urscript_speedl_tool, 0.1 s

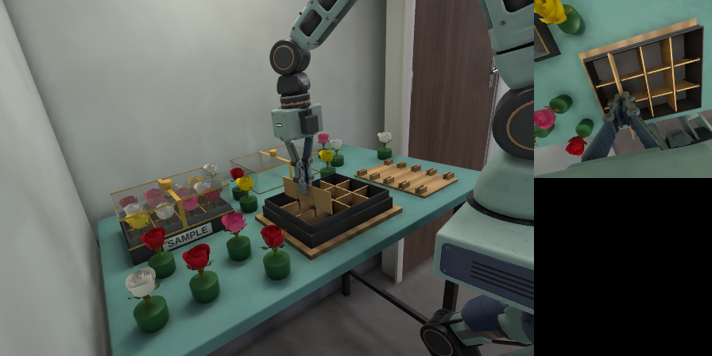R 55 268 629, 2 100 -4, 85 0 52, 2. Base. Camera 371, -4 35 93, 99 12 0

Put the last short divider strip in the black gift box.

speedl(in_tool([-0.009, 0.002, 0.031, -0.01, 0.12, 0.00]), a=5)
rq_move(255)
set_base([0.000, 0.000, 0.00])
